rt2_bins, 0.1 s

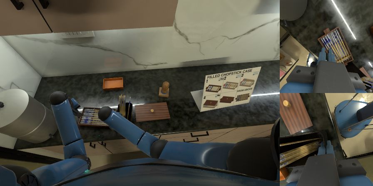R 382 79 926, 2 -27 -96, -98 16 -7, 7. L 473 361 991, 13 7 -99, 64 -77 3, 10. Base. Head -6 57. Camera 100 -7 1745, 54 -5 -84, -10 -100 0

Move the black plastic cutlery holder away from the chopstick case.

0 128 128 133 128 128 128 255 128 128 128 128 128 128 228 128 128 128 128 128
